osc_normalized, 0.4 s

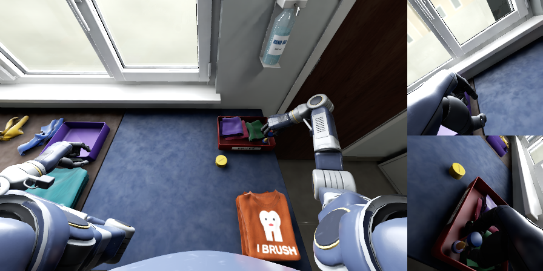R 534 -332 95, 10 -1 -99, 6 100 -1, 19, tips 15 30 124, 24 64 126, 6 63 125, -10 43 56, -22 42 51. L 361 442 198, 34 -15 -93, -94 0 -34, 17, tips 15 -24 124, 15 -70 125, 6 -43 74, -10 -41 66, -22 -40 59. Base. Head 0 54. Camera 106 0 689, 58 0 -81, 0 -100 0

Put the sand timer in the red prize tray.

[0.002, 0.004, -0.007, 0.000, 0.000, 0.000, 0.92, 0.000, 0.000, 0.000, -0.002, -0.011, -0.002, 0.000, 0.000, 0.000, 0.000, 0.000, 0.000, 0.000, 0.000, 0.000, 0.000, 0.000, 0.000, 0.000, 0.000, 0.000, 0.65, 0.000, 0.000, 0.000, 0.000, 0.000, 0.000, 0.000, 0.000, 0.000, 0.000, 0.000, 0.000, 0.000, 0.000, 0.000, 0.000, 0.000, 0.000, 0.000, 0.000]
